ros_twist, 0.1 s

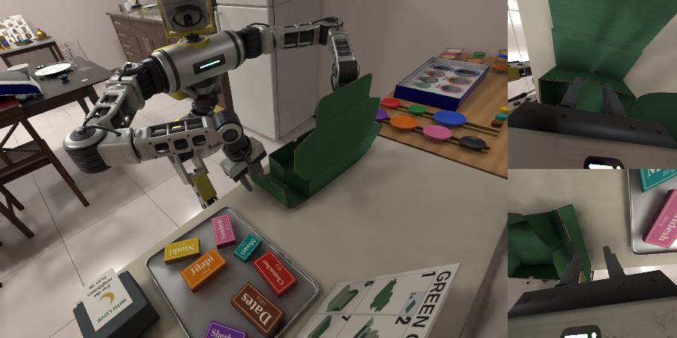R 420 -112 104, 1 26 -97, -3 -96 -26, 40. L 432 273 85, 2 0 -100, 100 -3 2, 39. Base. Camera 864 -435 604, -62 45 -64, 65 75 -10

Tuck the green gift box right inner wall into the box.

right_twist: {linear: {x: 0.005, y: 0.145, z: 0.074}, angular: {x: 0.00, y: 0.00, z: 0.00}}
right_gripper: {position: 0.063}
left_twist: {linear: {x: 0.000, y: 0.000, z: 0.000}, angular: {x: 0.00, y: 0.00, z: 0.00}}
left_gripper: {position: 0.040}
cmd_vel: {linear: {x: 0.000, y: 0.000}, angular: {z: 0.00}}
